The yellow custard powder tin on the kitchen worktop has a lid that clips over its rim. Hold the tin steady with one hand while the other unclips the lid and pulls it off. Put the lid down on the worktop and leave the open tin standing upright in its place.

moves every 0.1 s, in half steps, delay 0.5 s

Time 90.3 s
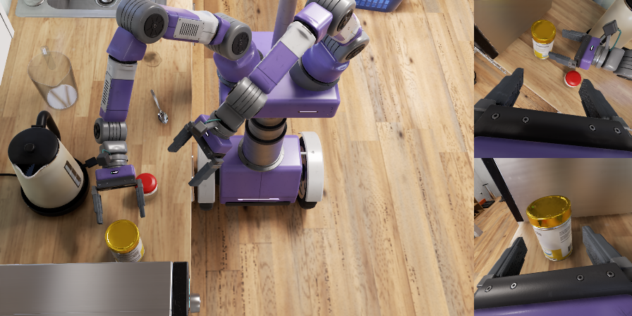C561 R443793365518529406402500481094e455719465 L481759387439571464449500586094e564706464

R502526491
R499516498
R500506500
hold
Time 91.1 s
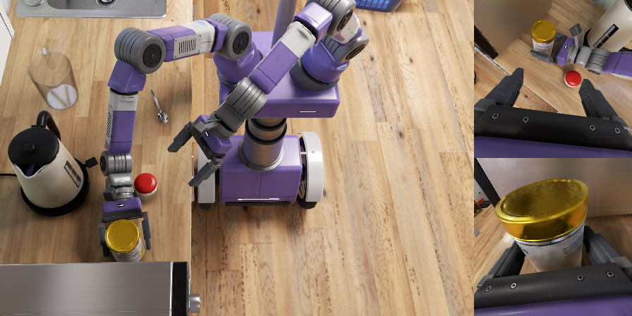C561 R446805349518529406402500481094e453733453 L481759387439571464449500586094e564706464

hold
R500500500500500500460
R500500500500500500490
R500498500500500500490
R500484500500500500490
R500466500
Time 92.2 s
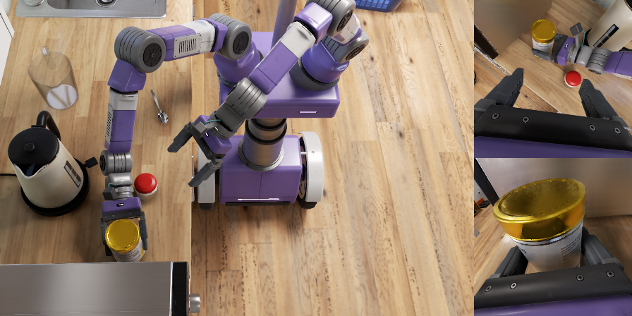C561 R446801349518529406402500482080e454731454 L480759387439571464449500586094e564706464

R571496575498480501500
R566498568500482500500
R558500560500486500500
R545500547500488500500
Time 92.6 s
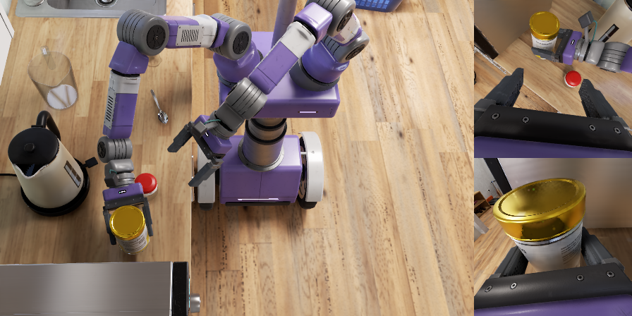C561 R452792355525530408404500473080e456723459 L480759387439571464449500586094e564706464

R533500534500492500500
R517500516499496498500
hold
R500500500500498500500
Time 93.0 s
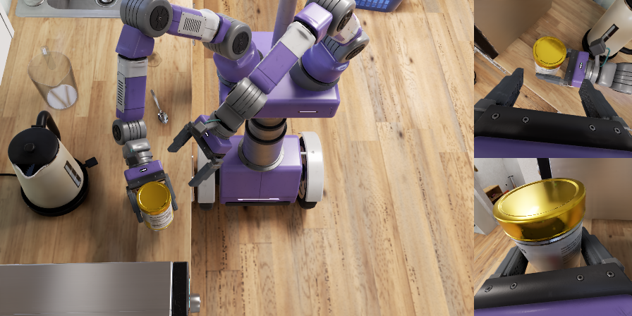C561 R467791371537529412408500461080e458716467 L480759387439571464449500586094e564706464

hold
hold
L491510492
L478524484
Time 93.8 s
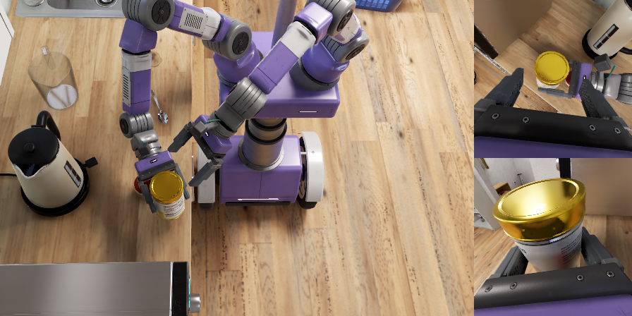C561 R473791377542529414410500456080e459713469 L480759387439571464449500586094e564706464

L482522489
L488514493
L493508498
hold
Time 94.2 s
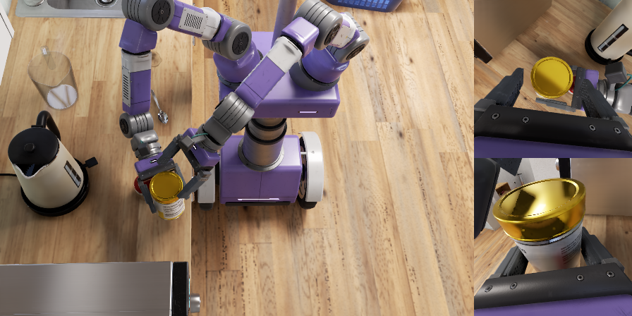C561 R473791377542529414410500456080e459713469 L473768382440571464449500586094e558712460

L500500500
hold
L500500500499500498460
L502500499499500498460
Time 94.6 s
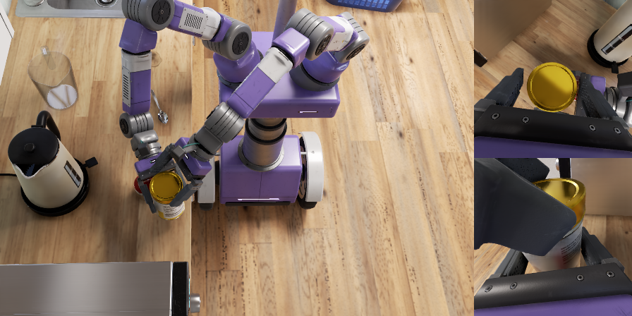C561 R473791377542529414410500456080e459713469 L469772380439571464449500586094e553718456

L500498500500500500460
hold
L500500500500500500460
L500500500500500500490
L500500500500500500490
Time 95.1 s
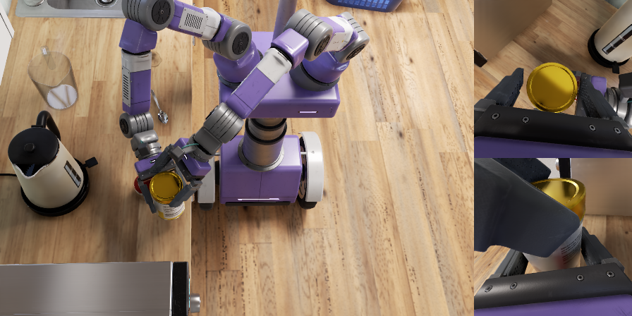C561 R473791377542529414410500456080e459713469 L469773379440571464449501586094e553718456

R501504502 L501496502500500500490
R501508502 L501492502
R498508501 L500484500
L500476500
R500498500 L501480502
R501494502 L500476500
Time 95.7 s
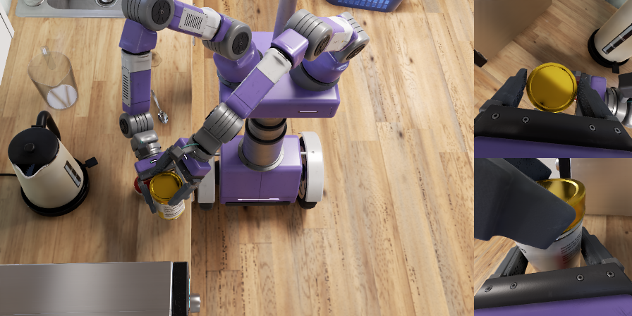C561 R473791377542529414410500456080e459713469 L469772379440571464449500586084e553718456

R501492502 L500472500
R500490500 L501472502
L500482500
hold
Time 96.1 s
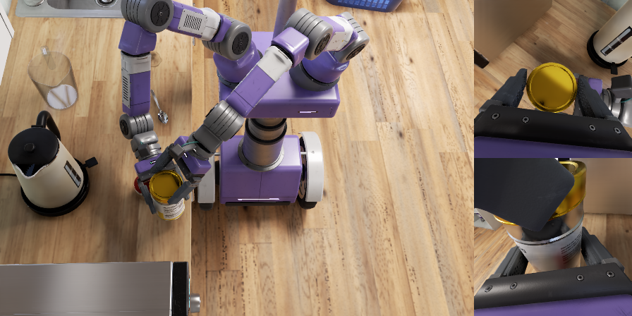C561 R473793377542529414410500456080e458714469 L469769379440571464449500586084e553718457

hold
hold
R485498486500504500500
R470498469500508500500 L501500504
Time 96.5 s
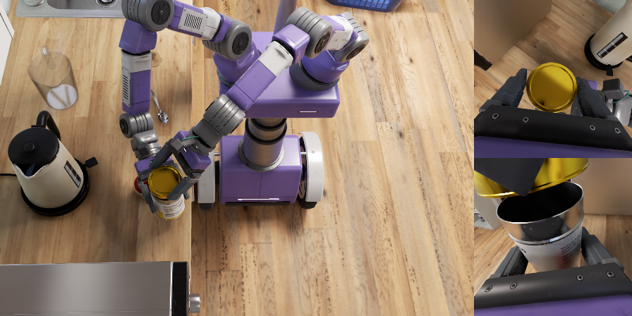C561 R473792377542529414410500456080e459713469 L469764380440571464449500586084e553717458

R456500453500512500500 L506504519
R445500443500514500500 L512510540
R437498437498514501500 L512520561
R434498432498516501500 L509534572
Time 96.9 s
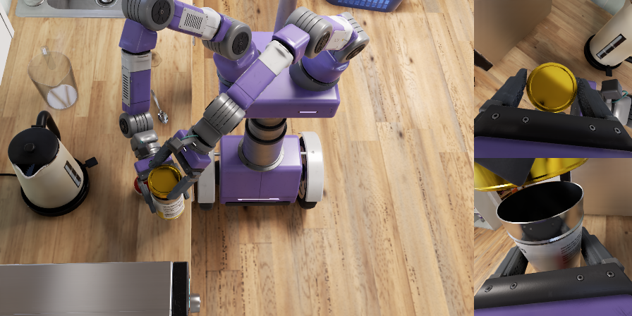C561 R472791376542529414410500457080e459713469 L469763379440571464449500586084e553717457

R431504429500518500500 L504548576
R434510434500518500500 L498558576
R453532456500516500500 L493564575
R475552478500514500500 L488568572
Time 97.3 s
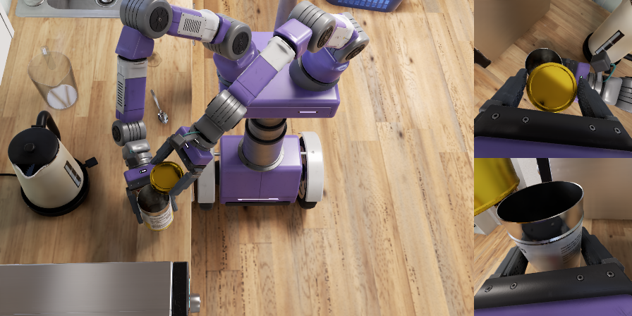C561 R462791365534529411406500465080e457718464 L471765385440571464449500586084e556711463

R491552492 L485572567
R499538498 L481576562
R500524500500502500500 L476580553
R499516502 L474582545
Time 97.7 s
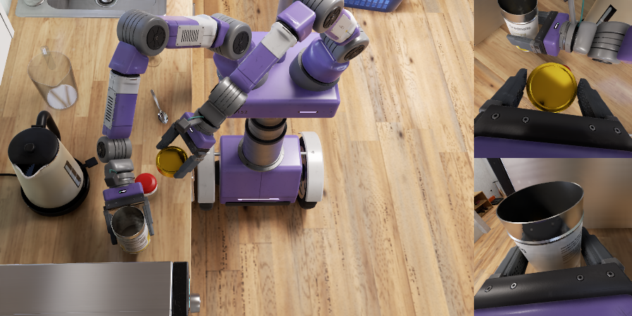C561 R449793352524529408403500475080e455725458 L471774400440571464449500586084e558706469

L476576532
L479570519
L484556509
R500504500 L490540503
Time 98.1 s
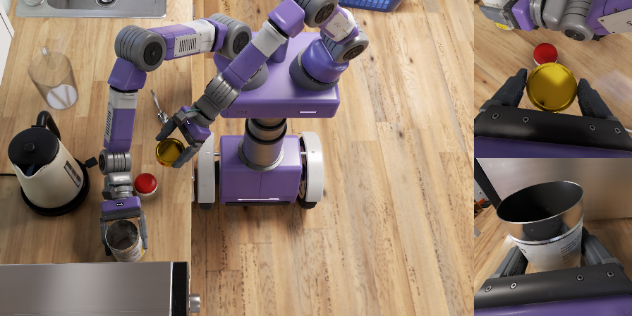C561 R446803349519529406402500481080e453732453 L468790414440571464449500586084e554707472

L496526501
L499516498
L499508498
hold
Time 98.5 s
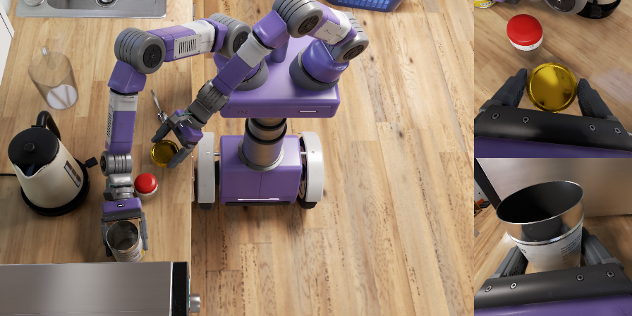C561 R446804349518529406402500481080e453733453 L462807422440571464449500586084e546714469

hold
R500506500500500500514 L500504500500500500510
hold
hold
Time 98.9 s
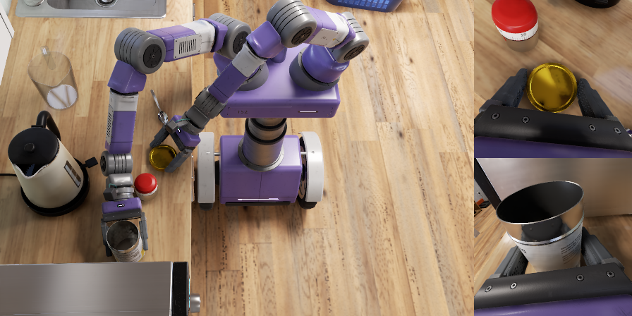C561 R446805349518529406402500482080e453733453 L461813422440571464449500586084e544718466

hold
hold
hold
R499492502 L500494500
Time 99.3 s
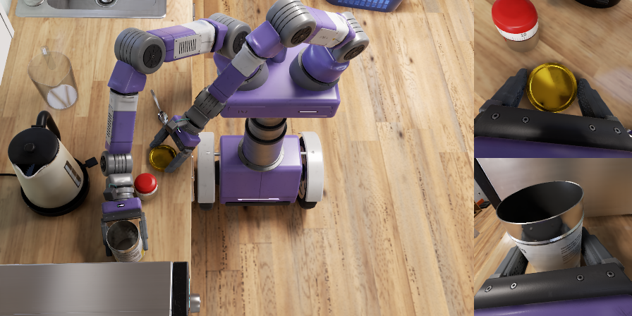C561 R446804349518529406402500482080e453733453 L461813422440571463449501586084e544718466

R498480507 L502484499
R497466518 L505470503
R495454533 L508458506
R492450548 L511446507
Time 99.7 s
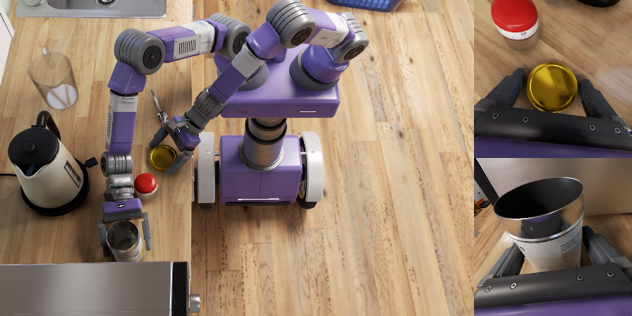C561 R446805349518529406402500482094e453734453 L461814422440571464449501586093e544718466

R488450564 L513438509
R485456575 L518434511
R485464582 L523434514
R486472573 L521442513
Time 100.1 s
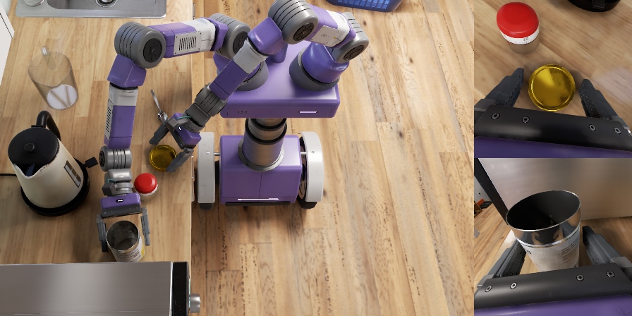C561 R445799353517529406402500482094e454728457 L462808423440571464449501586094e546715469

R490480555 L517458509
R494490535 L512474505
hold
R499500502
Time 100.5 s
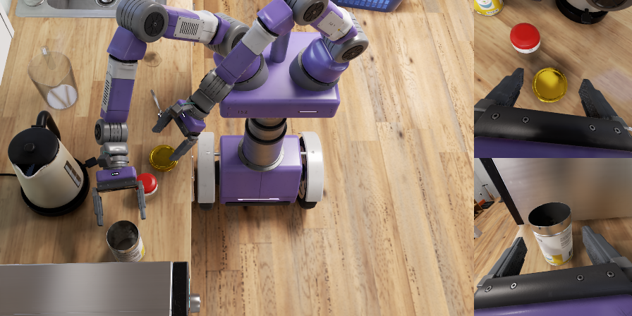C561 R443789369517529406402500482094e456716469 L466794425440571464449501586094e552706477

hold
hold
L501500502
hold
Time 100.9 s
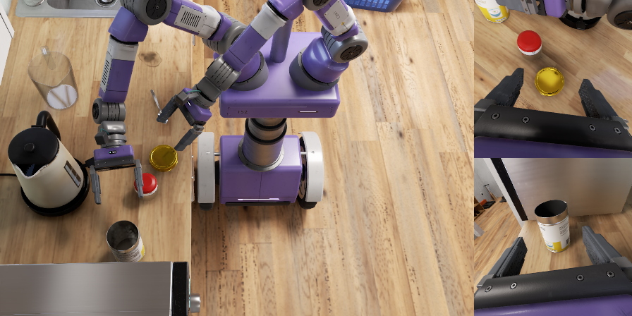C561 R441786378517529406402500482094e457712474 L469787427440571464449501586094e555702482

hold
hold
hold
hold
hold
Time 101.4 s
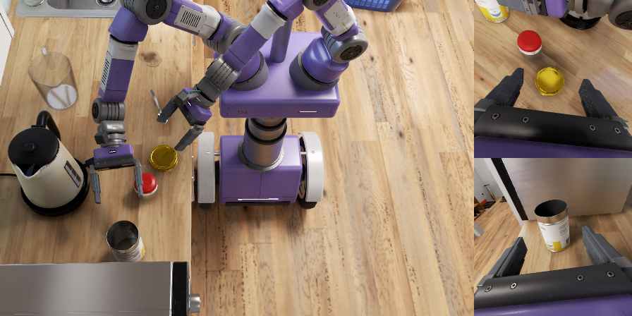C561 R441786378518529406402500481094e457712474 L469787427440571464449501586094e555702482

hold
hold
hold
hold
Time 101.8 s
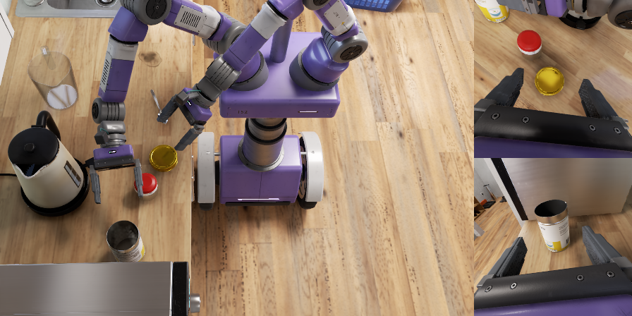C561 R441786378518529406402500481094e457712474 L469787427440571464449501586094e555702482

hold
hold
hold
hold
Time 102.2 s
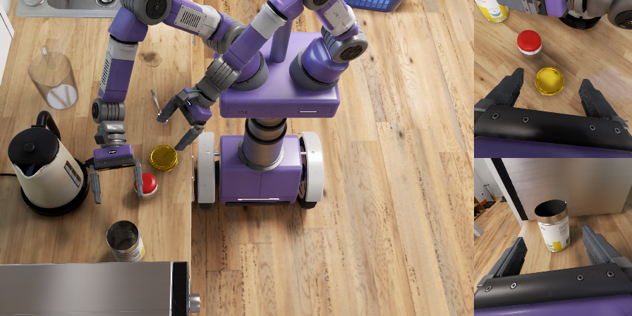C561 R441786378518529406402500481094e457712474 L469787427440571464449501586094e555702482

done
